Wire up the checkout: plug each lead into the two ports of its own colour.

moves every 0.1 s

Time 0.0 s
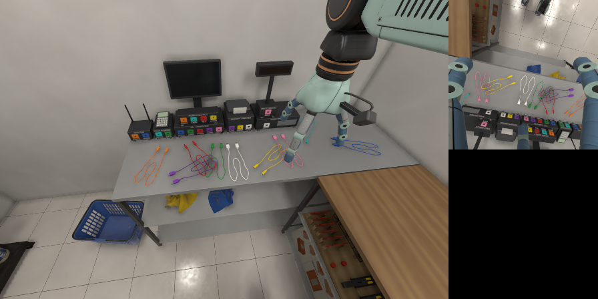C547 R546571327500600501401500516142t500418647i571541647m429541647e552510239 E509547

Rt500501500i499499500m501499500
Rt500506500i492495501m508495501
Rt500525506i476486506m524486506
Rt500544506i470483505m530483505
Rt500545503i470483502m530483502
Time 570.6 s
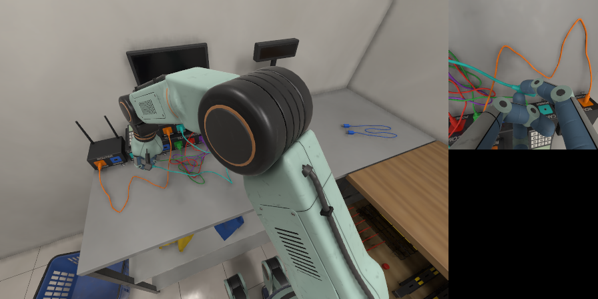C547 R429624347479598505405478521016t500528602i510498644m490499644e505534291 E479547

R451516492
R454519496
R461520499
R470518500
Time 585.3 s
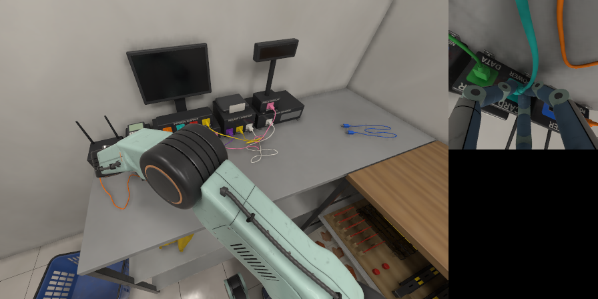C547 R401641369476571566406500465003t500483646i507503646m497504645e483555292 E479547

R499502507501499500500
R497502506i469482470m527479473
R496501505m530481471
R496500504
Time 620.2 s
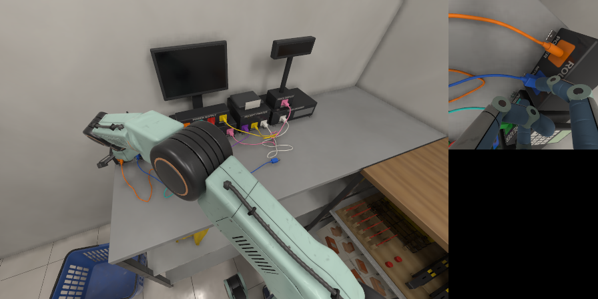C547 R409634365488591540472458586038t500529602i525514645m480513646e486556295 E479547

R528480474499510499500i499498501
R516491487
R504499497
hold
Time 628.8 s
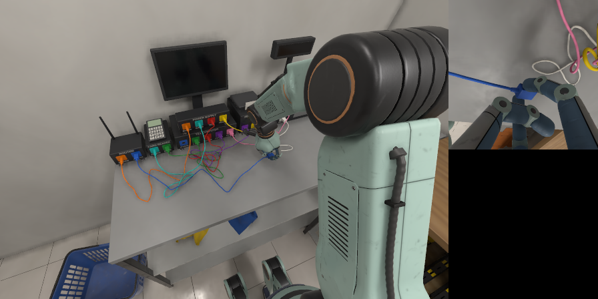C547 R544635370528595514585468542021t500528602i514500644m486500644e537524294 E479547

R459465489501480499500
R453474487501478499500
R450483486500478499500
R447489485500479499500
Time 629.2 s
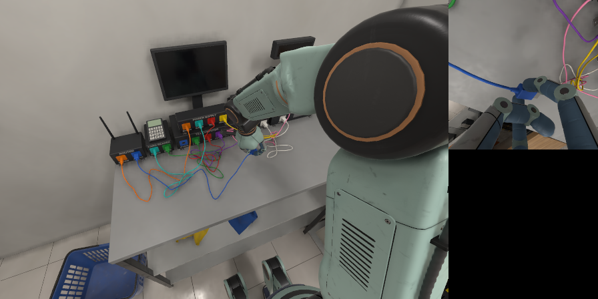C547 R523625364524594524567466566021t500528602i514500644m486500644e535518283 E479547

R446493484501478500500
R445496484501478500500
R447499484501478500500
R446500484501478500500
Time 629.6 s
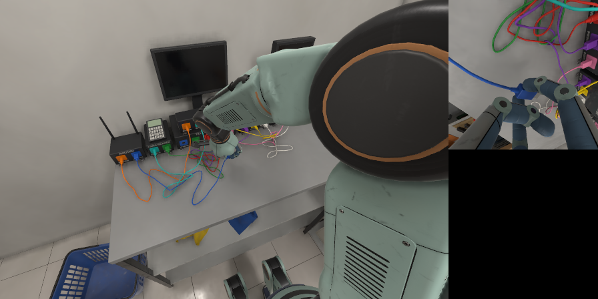C547 R502623358517593532545464582021t500529602i514500644m486500644e531517278 E479547

R445500484501478500500
R445501486501478500500
R446504489501478501500
R445506493501478501500
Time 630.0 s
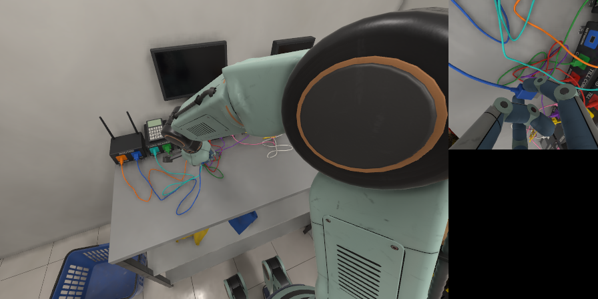C547 R474624352505592538512461592021t500528602i514500644m486500644e526518278 E479547

R445509497501478501500
R447515505501478501500
R451520514501478501500
R460524526501480501500
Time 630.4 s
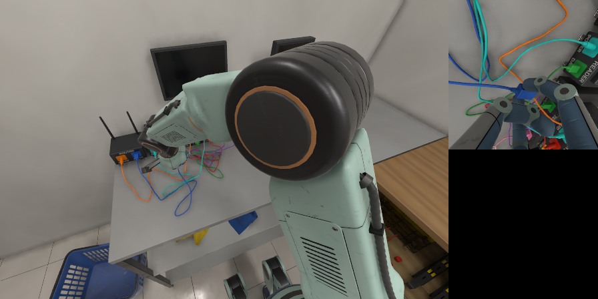C547 R452631355492592539482460590021t500529602i514500644m486500644e515525284 E479547

R472525536501484501500
R492522544501490501500
R510517546500495501500
R520512541
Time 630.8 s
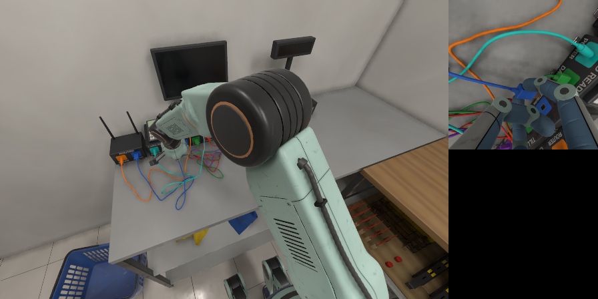C547 R450639373487592538470460587021t500528602i514500644m486500644e509535295 E479547

R521508532
R516505520
R511503512
hold
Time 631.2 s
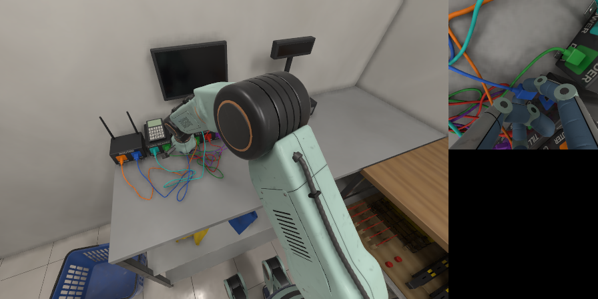C547 R456641381486592538470460586021t500528602i514500644m486500644e511538300 E479547

R502500502
hold
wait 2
R498500504501500500500
R496500508502499500500
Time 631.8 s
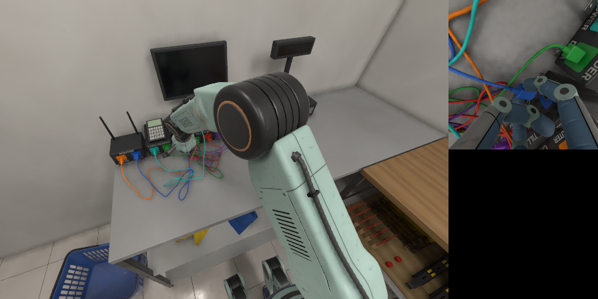C547 R455641382487591539470459586021t500528602i514500644m486500644e511538301 E479547

R496499508
R497499506
R498500505
R498500505
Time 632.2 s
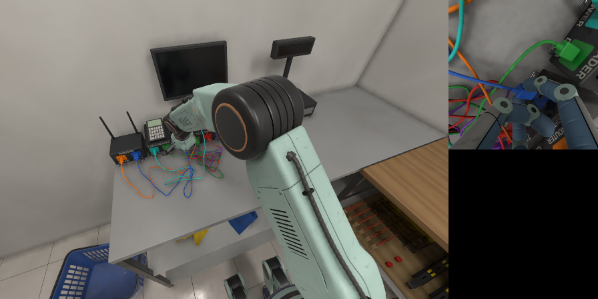C547 R454641385486591540469458585021t500528602i514500644m486499644e510540302 E479547

R498500504
R498500504
R498499505501500501500
R498499505502500501500
